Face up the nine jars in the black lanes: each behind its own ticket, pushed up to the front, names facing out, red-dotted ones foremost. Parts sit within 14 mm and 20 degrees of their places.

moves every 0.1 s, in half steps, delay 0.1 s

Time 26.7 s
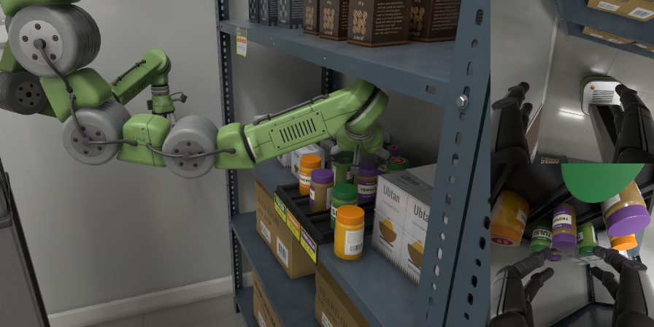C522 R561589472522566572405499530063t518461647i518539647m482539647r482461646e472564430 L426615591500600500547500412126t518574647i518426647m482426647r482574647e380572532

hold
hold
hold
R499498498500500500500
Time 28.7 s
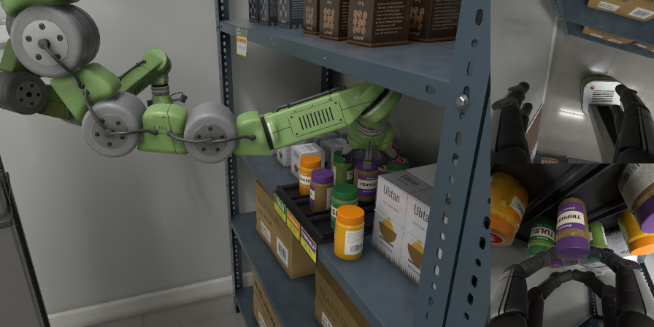C522 R567593478522572566405500532044t519472646i518531646m482505639r482495639e477561434 L426615591500600500547500412126t518574647i518426647m482426647r482574647e380572532

R493488472505554496500
R494494471503556497500
R497496468502558499500
R497496468500558500500
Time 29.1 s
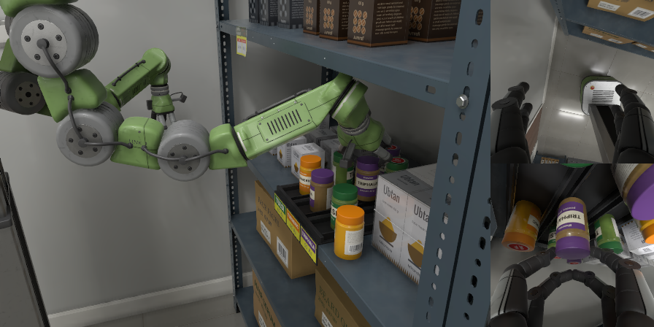C522 R567591472546569555423500564044t519472646i518531646m482505639r482495639e464570434 L426615591500600500547500412126t518574647i518426647m482426647r482574647e380572532

R496498470500558500500
R496498470500558500500
R496498470500558500500
R497496468500556500500
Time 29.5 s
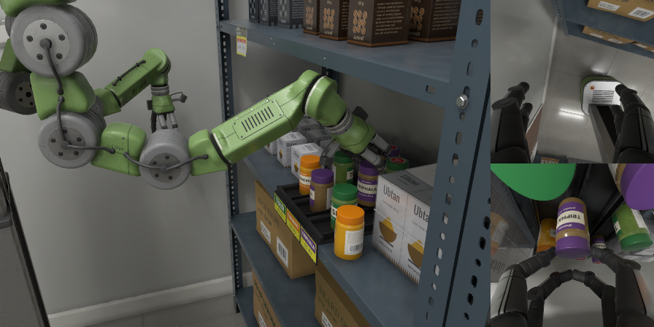C522 R567591465565569532456500590044t519472646i518531646m482505639r482495639e455574436 L426615591500600500547500412126t518574647i518426647m482426647r482574647e380572533

R497500468498556501500
R500500469498558504500
R500502472499554506500
R498502476499548506500
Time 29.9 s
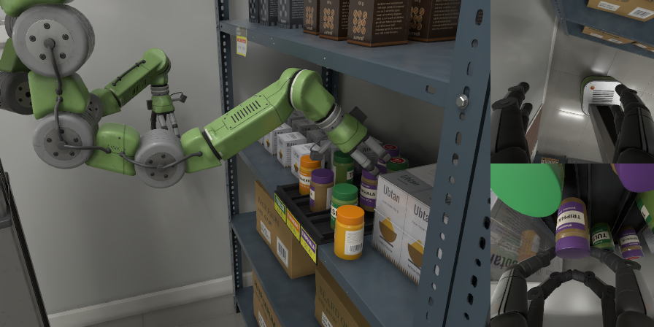C522 R567591458571570504495500600044t519472646i518531646m482505639r482495639e452574440 L426615591500600500547500412126t518574647i518426647m482426647r482574647e380572533

R497504484500534503500
R498500491
hold
hold
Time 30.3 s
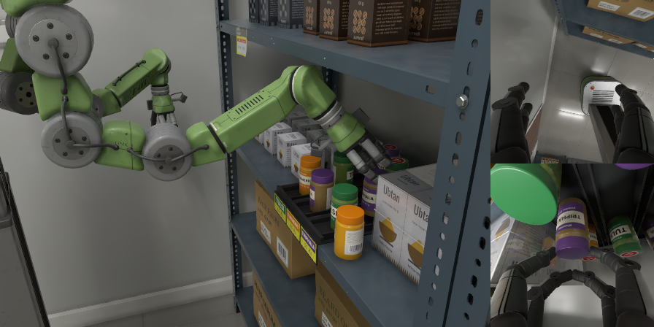C522 R568592454568572487519500598044t519472646i518531646m482505639r482495639e454573443 L426615592500600500547500412126t518574647i518426647m482426647r482574647e380572532

Ri501446470m500476484
Ri501446470
Ri501446470
R496506498t499539482i501446470
R496514495500500497500t499531488i501456481m500481489r500519489
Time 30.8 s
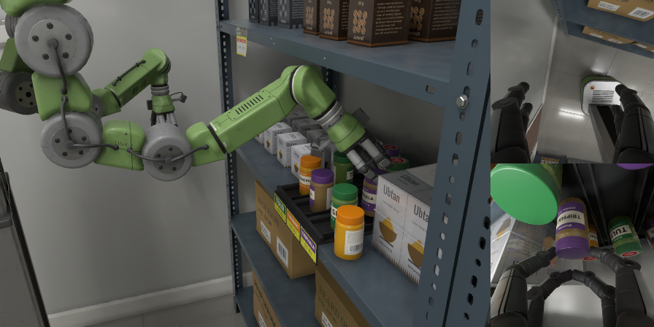C522 R568592454568572487519500598044t519472646i518531646m482505639r482495639e454573443 L426615591500600500547500412126t518574647i518426647m482426647r482574647e380572532

R496524495t500511498i501483497m500493497r500507497
R499524498t501500500i500500501m500500501r500500501
R497518500t501499500i500501500m500501500r500499500
Rt500499499i500501499m500501499r500499499
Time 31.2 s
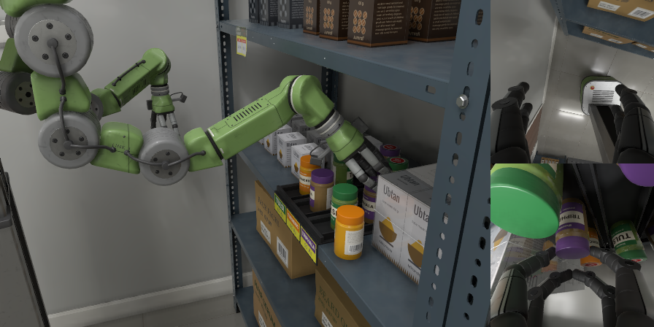C522 R567597454569571487519500598047t519470647i518533648m482506641r482494641e453575442 L426615591500600500547500412126t518574647i518426647m482426647r482574647e380572532

Rt500498499i500501499m500501499r500499499
Rt500495500i500504500m500508502r500492502
Rt500488500i500511499m500524505r500476505
Rt500491501i500509500m500527506r500473506
